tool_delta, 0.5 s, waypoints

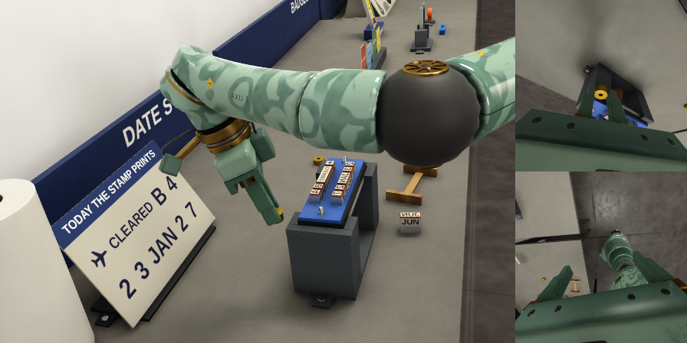R 551 172 1124, 1 100 0, 98 -1 -21, 110. L -38 390 617, 31 95 1, -5 0 100, 22. Base. Camera 535, -7 47 88, 99 14 0

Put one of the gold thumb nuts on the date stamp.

R500500499500500500500 L438485487470499410490 B500500500
